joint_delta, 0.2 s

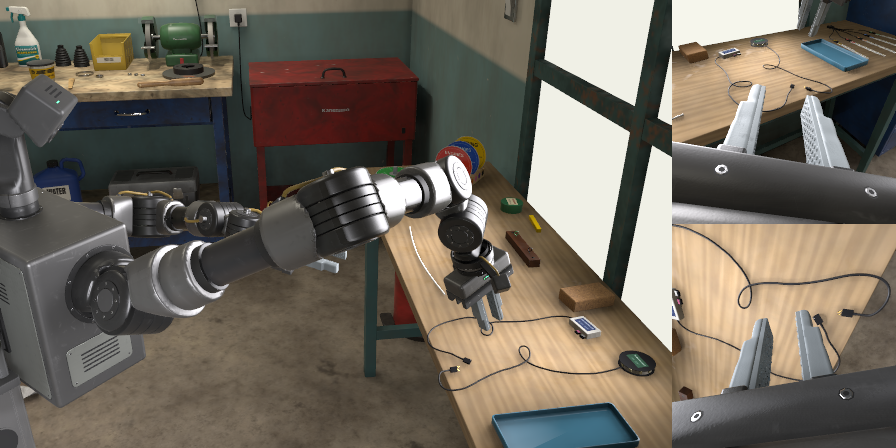R joints -27 125 13 86 -60 18 38, 514 -647 130, 28 -18 -94, -89 31 -33, 21. L joints 72 -9 -77 89 -16 -24 -120, 483 -331 156, 26 -96 -13, -95 -22 -23, 32. Torso joints 555. Camera -447 -1056 793, 71 56 -43, 61 -79 -1

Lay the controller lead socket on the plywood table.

R503502499502499495501500 L500500500500500500500500
